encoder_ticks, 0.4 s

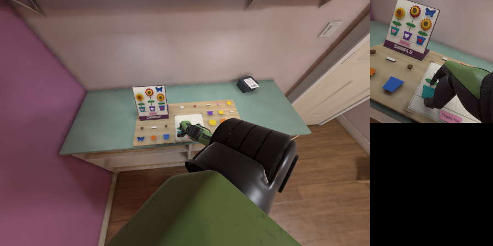R joints -23 28 108 -48 66, 387 -315 31, 22 21 -95, 76 -65 3, 23, tips 14 20 124, 15 72 126, 7 44 69, -10 41 61. Torso joints 814. Base. Head -46 57. Camera 98 -50 756, 37 -39 -84, -72 -69 0
1783,2362,3282,1507,2803,23,14,20,124,15,72,126,7,44,69,-10,41,61,814,0,0,2048,1522,2702

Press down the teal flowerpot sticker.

1770,2371,3312,1492,2808,28,15,17,124,15,76,126,7,44,73,-10,40,65,814,0,0,2048,1522,2702
